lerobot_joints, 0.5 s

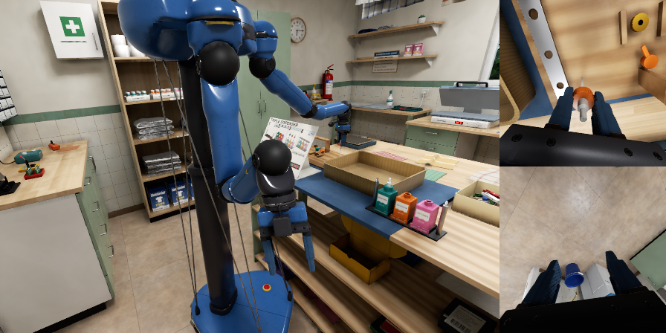R joints 46 -3 134 0 -112 34, 326 -471 181, 22 -23 -95, 96 20 18, 69. L joints 54 47 45 0 -91 -27, 435 708 103, 0 0 -100, -45 89 0, 30. Torso joints 796. Base. Camera 391 -864 555, -32 87 -36, 95 32 -5
{"right_j1.pos": 46.0, "right_j2.pos": -3.0, "right_j3.pos": 133.6, "right_j4.pos": -0.1, "right_j5.pos": -111.8, "right_j6.pos": 33.7, "right_grip.pos": 73, "left_j1.pos": 54.1, "left_j2.pos": 46.6, "left_j3.pos": 44.8, "left_j4.pos": -0.3, "left_j5.pos": -91.4, "left_j6.pos": -27.1, "left_grip.pos": 32, "t1.pos": 795.9, "forward.pos": 0.0, "left.pos": 0.0, "turn_left.pos": 0.0}

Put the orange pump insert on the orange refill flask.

{"right_j1.pos": 46.1, "right_j2.pos": -2.9, "right_j3.pos": 133.5, "right_j4.pos": -0.1, "right_j5.pos": -111.8, "right_j6.pos": 33.7, "right_grip.pos": 73, "left_j1.pos": 51.0, "left_j2.pos": 41.8, "left_j3.pos": 63.4, "left_j4.pos": 0.3, "left_j5.pos": -101.0, "left_j6.pos": -18.2, "left_grip.pos": 0, "t1.pos": 795.9, "forward.pos": -0.1, "left.pos": 0.1, "turn_left.pos": 0.0}
